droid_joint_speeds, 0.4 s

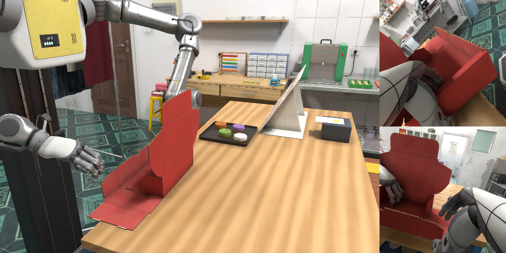R joints -30 32 -33 130 -16 -31 60, 362 -180 950, 28 44 -85, 96 -7 28, 50, tips 13 18 134, 25 83 135, 6 84 135, -11 85 131. L joints 66 45 -114 103 60 -9 -9, 509 96 869, 9 0 -100, 7 100 1, 66, tips 12 -10 134, 25 -92 135, 6 -91 135, -12 -92 131. Torso joints 914. Base. Camera 944 -759 1366, -39 85 -35, 91 41 -1

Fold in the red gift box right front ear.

[-0.47, -0.62, 0.16, -0.36, -0.91, 0.43, -0.29, 0.52, 0.000, 0.000, 0.000, 0.000, 0.000, 0.000, 0.000, 0.000, 0.000, 0.000, 0.000, 0.000, 0.01, 0.00, -0.01, 0.00, 0.01, 0.01, 0.00, 0.38, 0.000, 0.000, 0.000, 0.000, 0.000, 0.000, 0.000, 0.000, 0.000, 0.000, 0.000, 0.000, -0.002, 0.000, 0.000, 0.000]
